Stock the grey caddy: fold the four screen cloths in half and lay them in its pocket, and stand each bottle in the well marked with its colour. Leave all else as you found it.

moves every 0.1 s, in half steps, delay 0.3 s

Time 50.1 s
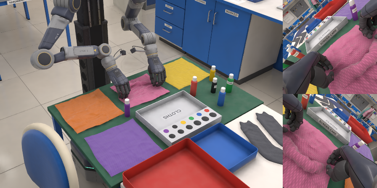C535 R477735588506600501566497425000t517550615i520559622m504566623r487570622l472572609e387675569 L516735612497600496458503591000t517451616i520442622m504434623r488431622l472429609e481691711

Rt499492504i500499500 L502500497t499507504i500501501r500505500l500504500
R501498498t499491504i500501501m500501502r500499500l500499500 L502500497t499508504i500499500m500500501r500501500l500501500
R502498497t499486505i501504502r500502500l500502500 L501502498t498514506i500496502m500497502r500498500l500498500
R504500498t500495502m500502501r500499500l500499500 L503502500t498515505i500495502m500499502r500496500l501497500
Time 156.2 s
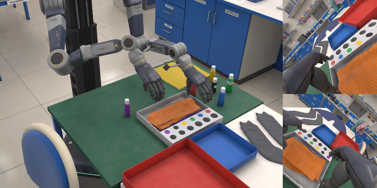C535 R512697536507600499569495428076t515501624i521592625m504592625r487593622l472593608e413667547 L565721557519597488443521579096t515512623i521396625m504394626r487394622l472395602e497695647

hold
L499502502
hold
hold
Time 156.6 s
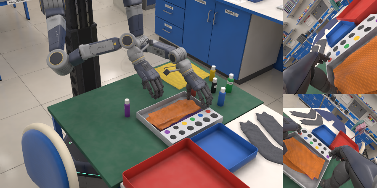C535 R511696537507600499569495428076t515501624i521592625m504592625r487593622l472593608e413667547 L565726558519597488443521579096t515512623i521396625m504394626r487394622l472395602e497696647

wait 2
L495500504
L493502507
L493502507
L493500507
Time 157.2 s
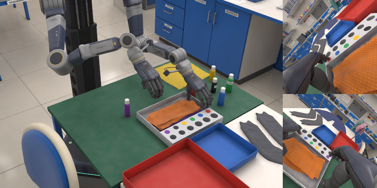C535 R511696537507600499569495428076t515501624i521592625m504592625r487593622l472593608e413667547 L565727558519597488443521579096t515512623i521396625m504394626r487394622l472395602e496696648

L491502506
L491502506
L494502505
L494502505
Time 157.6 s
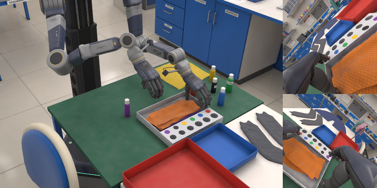C535 R511696537507600499569495428076t515501624i521592625m504592625r487593622l472593608e413667547 L564727559519597488443521579096t515512623i521396625m504394626r487394622l472395602e495696649

L491502506
L491502506
L491502506
L491502506
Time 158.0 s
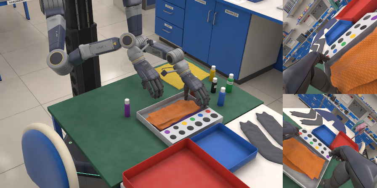C535 R511696537507600499569495428076t515501624i521592625m504592625r487593622l472593608e413667547 L562728560519597488443521579096t515512623i521396625m504394626r487394622l472395602e494697650

L492502504
L492502504
L492502504
L492502504
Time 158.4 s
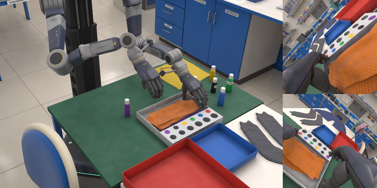C535 R511696537507600499569495428076t515501624i521592625m504592625r487593622l472593608e413667547 L560729561519597488443521579096t515512623i521396625m504394626r487394622l472395602e493697652

L493500503
hold
hold
hold
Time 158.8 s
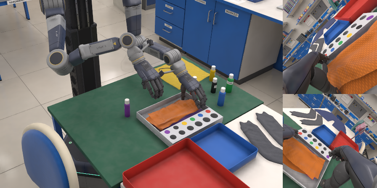C535 R511696537507600499569495428076t515501624i521592625m504592625r487593622l472593608e413667547 L559730561519597488443521579096t515512623i521396625m504394626r487394622l472395602e492698653

L499488502
L499472502
L498458503
L497448505t500491502i500504501m500504500r500503500l500503502
L495446507502504504500i500512501m500512500r500511500l500509505
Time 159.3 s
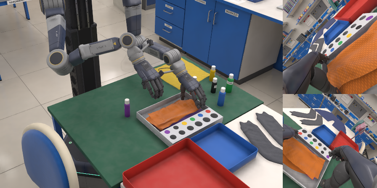C535 R511696537507600499569495428076t515501624i521592625m504592625r487593622l472593608e413667547 L559728561519597488443521579096t515512623i521396625m504394626r487394622l472395602e493698652

L495446507503508510500t500492501r500511500
L491446509503510512500t500495500i500506499m500504500r500509499l500504502
L486448512503510512500i500500499m500504500l500503501
L482450514505510513500t500496500
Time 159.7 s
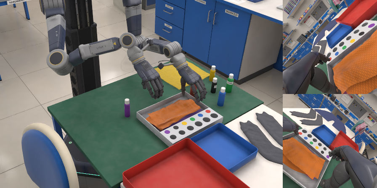C535 R511696537507600499569495428076t515501624i521592625m504592625r487593622l472593608e413667547 L558716562515598489444518581083t515504625i521407626m504404626r487403622l472403606e495697650

L478450516505510513500i500501500m500502499
L477454518503508512500i500501500m500501500
L478462516503508510500t500496500i500502500m500501500
L482472512503506507500t499500500i500499500m500501500l501502501
